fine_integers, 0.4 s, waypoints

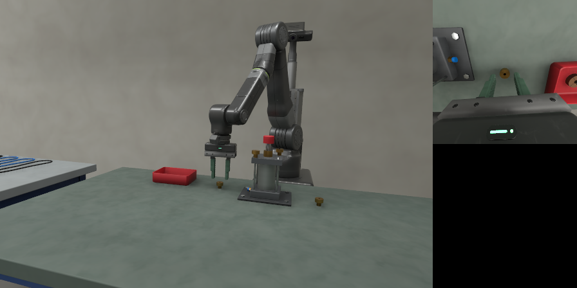R 382 -218 49, 0 0 -100, 7 -100 0, 40. Base. Camera 1302 32 300, -95 -28 -14, -28 96 3
38216,-21784,4900,31393,1165,-39,4003,0,0,0

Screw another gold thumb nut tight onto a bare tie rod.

38219,-21778,2185,31406,1157,11,4003,-15,-15,0
